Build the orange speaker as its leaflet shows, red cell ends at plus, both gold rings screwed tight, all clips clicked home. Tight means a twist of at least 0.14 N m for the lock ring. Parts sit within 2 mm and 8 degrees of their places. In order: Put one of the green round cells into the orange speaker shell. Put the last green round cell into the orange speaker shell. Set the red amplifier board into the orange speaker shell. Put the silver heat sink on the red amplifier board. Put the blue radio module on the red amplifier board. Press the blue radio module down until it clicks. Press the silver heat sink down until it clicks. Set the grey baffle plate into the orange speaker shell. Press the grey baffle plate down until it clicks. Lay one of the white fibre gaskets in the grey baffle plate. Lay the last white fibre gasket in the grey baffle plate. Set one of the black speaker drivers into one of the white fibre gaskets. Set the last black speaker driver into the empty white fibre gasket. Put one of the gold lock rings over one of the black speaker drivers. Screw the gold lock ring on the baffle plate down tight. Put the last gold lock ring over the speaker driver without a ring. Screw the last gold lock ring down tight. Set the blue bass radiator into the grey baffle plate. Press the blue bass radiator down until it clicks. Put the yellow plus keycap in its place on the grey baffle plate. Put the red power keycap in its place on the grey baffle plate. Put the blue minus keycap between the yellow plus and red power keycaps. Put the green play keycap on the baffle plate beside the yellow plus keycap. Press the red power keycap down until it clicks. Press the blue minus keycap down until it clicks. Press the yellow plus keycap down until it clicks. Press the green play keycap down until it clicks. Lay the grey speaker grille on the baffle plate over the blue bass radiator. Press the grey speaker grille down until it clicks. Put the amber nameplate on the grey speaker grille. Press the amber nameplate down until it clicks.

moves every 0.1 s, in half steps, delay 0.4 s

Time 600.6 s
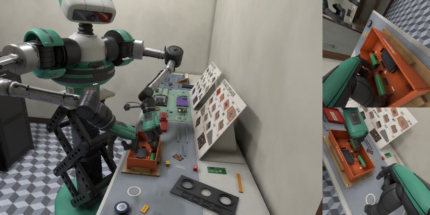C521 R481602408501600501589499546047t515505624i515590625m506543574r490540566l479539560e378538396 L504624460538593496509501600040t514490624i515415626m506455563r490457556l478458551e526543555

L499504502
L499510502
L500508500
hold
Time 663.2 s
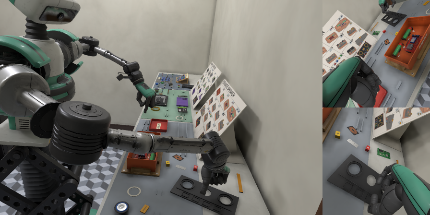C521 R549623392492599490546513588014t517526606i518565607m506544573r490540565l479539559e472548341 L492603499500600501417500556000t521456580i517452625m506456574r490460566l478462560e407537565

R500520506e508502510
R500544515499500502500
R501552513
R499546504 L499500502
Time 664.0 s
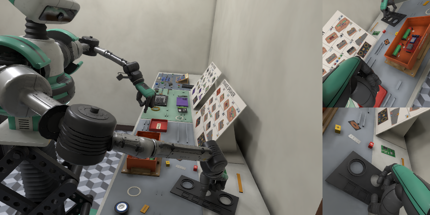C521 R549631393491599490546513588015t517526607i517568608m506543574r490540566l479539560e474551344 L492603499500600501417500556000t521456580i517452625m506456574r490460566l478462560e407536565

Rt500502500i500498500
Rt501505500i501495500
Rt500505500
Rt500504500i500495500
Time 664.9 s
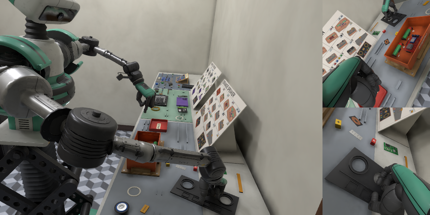C521 R549634393491599490546513588009t517530606i518564608m506543574r490540566l479539560e474553345 L492603500500600501417500556000t521456580i517452625m506456574r490460566l478462560e407536565

R500498500t501503499i501495498
R500494500t500503499m500500497r500500497
R500488500m500500497l501501498
R500480500t500504498i501494498r500501498
R500462500
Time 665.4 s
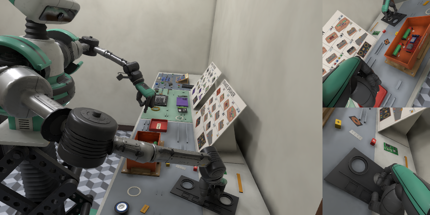C521 R549634393491599490546513588008t518530606i518563608m506543573r490540565l478539559e474553345 L492603500500600501417500556000t521456580i517452625m506456574r490460566l478462560e407536565

R498440499t500505498i501493497m500500497r500501498l500500498
R489416509501504498500t500506497i501492496r500500497e489456470
R473406524502508499500e481448462
R448426546502518499500t500508496i502490495m500501498r500501497l500501498
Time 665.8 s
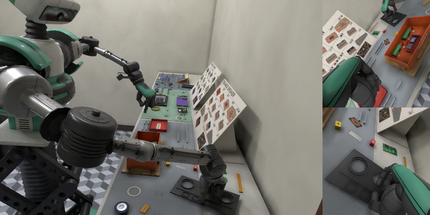C521 R549632393491599490546513588008t518530606i518562608m506544569r490541562l479540556e473552344 L492603500500600501417500556000t521456580i517452625m506456574r490460566l478462560e407537565

R424460566502528499500
R412482580505532497500
R409486583505534495500m500501498r499501498l500501498
R407488582505534495500
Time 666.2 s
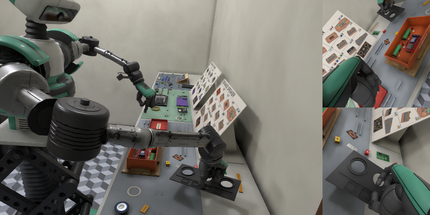C521 R548619394492599490547513587008t518530607i518562609m506544566r490541559l479540554e471544338 L492603500500600501417500556000t521456580i517452625m506456574r490460566l478462560e407536565

R407488584505534495500
R409488583505534497500e516500517
R409488583503534497500e528506533
R412488580504532495500e535512545
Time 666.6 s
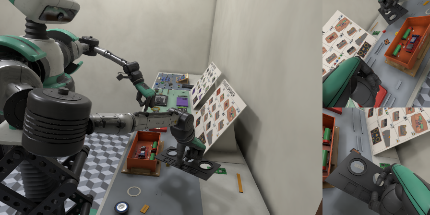C521 R530611410493600494566509575008t518530607i518562609m506545564r490542557l478541552e466538332 L492603500500600501417500556000t521456580i517452625m506456574r490460566l478462560e407536565

R417488575504530495500e541514557
R429490563504526495500
R442492553501522496500
R464496532501514498500
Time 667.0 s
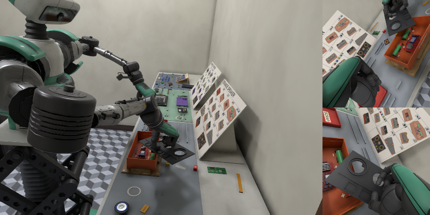C521 R510609428495600498582505557008t518531607i518562609m506545563r490543556l478542551e469538335 L492603500500600501417499556000t521456580i517452625m506456574r490460566l478462560e407537565

R486498513
hold
hold
hold
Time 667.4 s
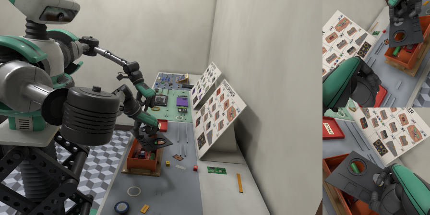C521 R495607442499600500592501540008t518531607i518562609m506545563r490543556l478542551e477541347 L492603500500600501417500556000t521456580i517452625m506456574r490460566l478462560e407537565

hold
B500505495
B500513484
B500524470
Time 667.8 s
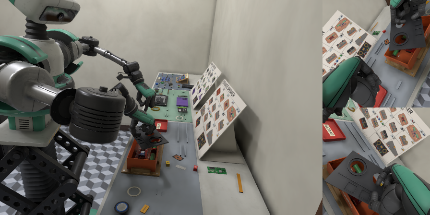C521 R494607443499600500593500538008t518531607i518562609m506545563r490543556l478542551e478542349 L492603500500600501417500556000t521456580i517452625m506456574r490460566l478462560e407537565

B500534458
B501542447
B501548440
B501551435
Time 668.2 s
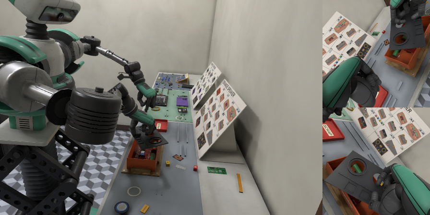C521 R493607443499600501594500535008t518531607i518562609m506545563r490543556l478542551e476542350 L493602499500600501419499558000t521456580i517452625m506456574r490460566l478462560e409537567

B502552434
B502551435
B502547440
B501541447
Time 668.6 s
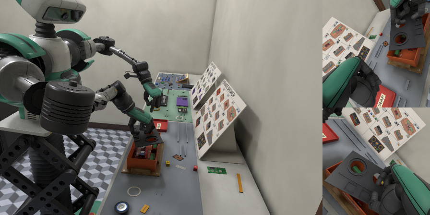C521 R492607447499600501598500520008t518531607i518562609m506545563r490543556l478542551e461542356 L501603502500600501429500570000t521456580i517452625m506456574r490460566l478462560e427537581

B501533457
B500524469
B500513483
hold
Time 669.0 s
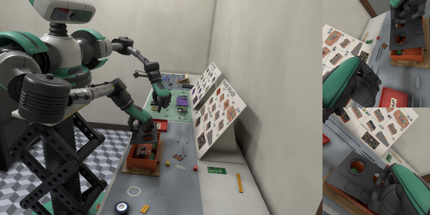C521 R491607450500600500600500504008t518531607i518562609m506545563r490543556l478542551e443542366 L509603503500600501441500581000t521456580i517452625m506456574r490460566l478462560e452537594

hold
hold
hold
hold
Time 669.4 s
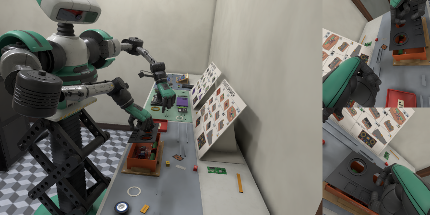C521 R491607452499600500600501494008t518531607i518562609m506545563r490543556l478542551e435542373 L514603503500600500450500586000t521456580i517452625m506456574r490460566l478462560e466537599

R504518501511502513500
R507536498520504524500
R505540495522504525500
R505532495518502519500
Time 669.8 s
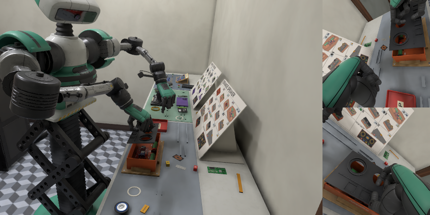C521 R491607451500600501600500494008t518531607i518562609m506545563r490543556l478542551e435542373 L514603502500600501449500586000t521456580i517452625m506456574r490460566l478462560e466537598

R502518499511502511500
hold
hold
hold
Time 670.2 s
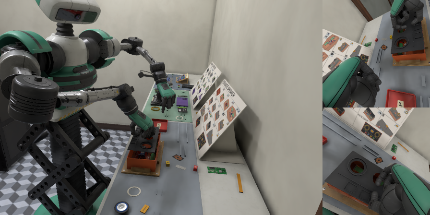C521 R491613451485598513598516493008t518531607i518562609m506545563r490543556l478542551e434545372 L514603502500600501449500586000t521456580i517452625m506456574r490460566l478462560e466537599

hold
hold
R499500498
hold
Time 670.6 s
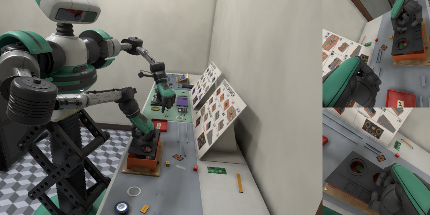C521 R492615451482597517598519493008t518531607i518562609m506545563r490543556l478542551e433546372 L514603503500600501449500586000t521456580i517452625m506456574r490460566l478462560e466537599

R499500498
hold
hold
hold
R500500500501498498500
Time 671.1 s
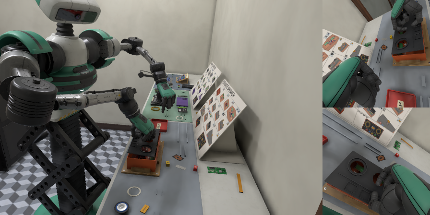C521 R492615451482597517598519493008t518531607i518562609m506545563r490543556l478542551e433546372 L514603503500600501449500586000t521456580i517452625m506456574r490460566l478462560e466537599

R498502499
R498506499
R500510500
R500514500
R500514500
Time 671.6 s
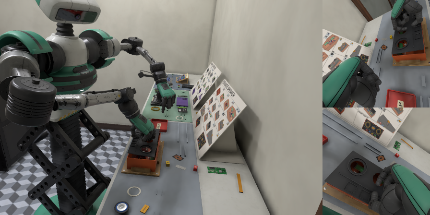C521 R492615451483597517598519494008t518531607i518562609m506545563r490543556l478542551e433546371 L514603503500600501449500586000t521456580i517452625m506456574r490460566l478462560e466537599

R501508498
R503502497
hold
R503500497
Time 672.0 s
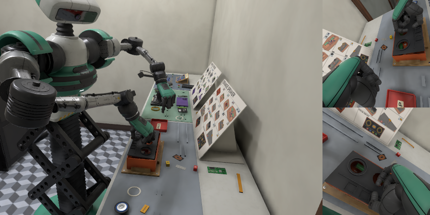C521 R491618451483597517598519494008t518531607i518562609m506545563r490543556l478542551e432547371 L514603503500600501449500586000t521456580i517452625m506456574r490460566l478462560e466537599

R501502496499500498500
R501506498497500495500
R498510501496500493500
R498510501496500493500e503502503
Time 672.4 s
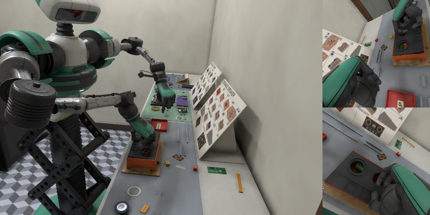C521 R492618450483597517598519494008t518531607i518562609m506545563r490543556l478542551e432548371 L514603503500600501449500586000t521456580i517452625m506456574r490460566l478462560e466537599

R498508501496500493500e503500503
R499504502
R498504501499500498500
Rt500507497i502489494
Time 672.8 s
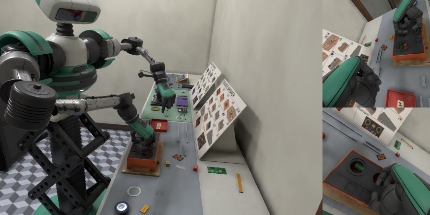C521 R492620450486598515599515493008t518531607i518562609m506545563r490543556l478542551e432549372 L514603503500600501449500586000t521456580i517452625m506456574r490460566l478462560e466537599

hold
hold
Rt500504498i501495497
R499498502t499500500i499500500
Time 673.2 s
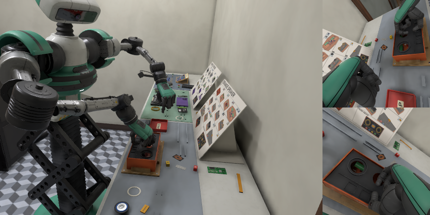C521 R492621450489599513599512493008t518531607i518562609m506545563r490543556l478542551e433549372 L514603503500600501449500586000t521456580i517452625m506456574r490460566l478462560e466536599

Rt500499500i500501500
Rt500498500i500502500
Rt500497500i500503500
Rt500497500i499504500m500499504r500499504l500499503
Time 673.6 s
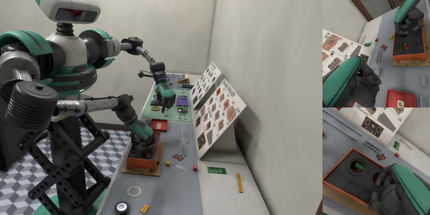C521 R492621450489599513599512493008t518531607i519562609m506545563r490543556l478542551e433549372 L514603502500600501449500586000t521456580i517452625m506456574r490460566l478462560e466536598

Ri499503499m500498507
Rm500498507r500498507l501498506
R500488500m500500506l500499503
R500466500t499500500m500500504r500500504l500500503
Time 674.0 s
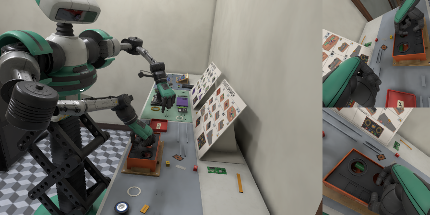C521 R492621450489599513599512493011t518529607i518564609m506545563r490543556l478542551e433549372 L514603503500600501449500586000t521456580i517452625m506456574r490460566l478462560e466536599

R500446500m500500503r500500502l500500502
R500436500m500500502r500500502
R500448500r500500502
R500474500r500500502l501500501
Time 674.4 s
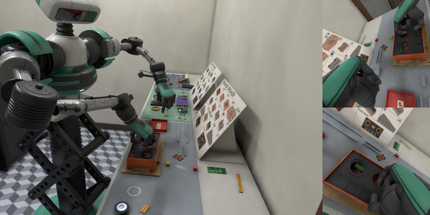C521 R492620450489599513599512493014t518527607i517567608m506544571r490540563l478540556e433549372 L514603503500600501449500586000t521456580i517452625m506456574r490460566l478462560e466537599

hold
hold
Rl500499501
Rt513507502i499507503m500500506r500499501
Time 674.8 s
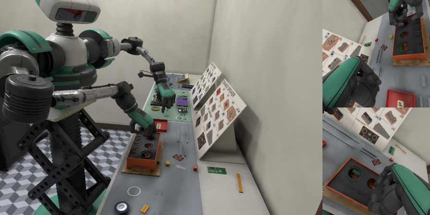C521 R492609450489599513599512493014t517527607i517567608m506544574r490541565l478540558e432544371 L514603503500600501449500586000t521456580i517452625m506456574r490460566l478462560e466536599

Rt535524500i500530510m498510532r500500517l500499506
Rt547542489i504561500m497553551r497527548l497508530
Rt536555475i508562489m498597529r493579546l488542544
Rt509556466i508542483m500598495r493598516l478576524
Rt490540473i506517489r496575488l482570500
